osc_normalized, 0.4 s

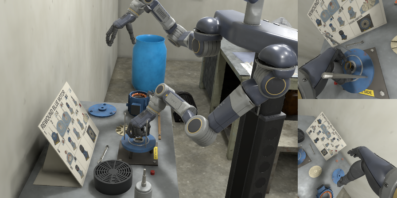R 390 -448 440, 0 0 -100, 100 0 0, 96, tips 15 -12 123, 21 106 124, 4 106 125, -13 107 122, -28 104 102. L 400 -172 83, 0 7 -100, -100 -1 0, 15, tips 17 -26 107, 18 -66 109, 6 -45 65, -11 -42 57, -22 -41 52. Base. Camera 907 1034 898, -37 -82 -43, -92 39 5

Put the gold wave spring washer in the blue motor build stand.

[0.000, 0.000, 0.000, 0.000, 0.000, 0.000, -1.00, 0.000, 0.000, 0.000, 0.000, 0.000, 0.000, 0.000, 0.000, 0.000, 0.000, 0.000, 0.000, 0.000, 0.000, 0.000, -0.009, 0.002, -0.078, 0.023, -0.047, -0.011, 1.00, 0.000, 0.000, 0.000, 0.000, 0.000, 0.000, 0.000, 0.000, 0.000, 0.000, 0.000, 0.000, 0.000, 0.000, 0.000, 0.000, 0.000, 0.000]
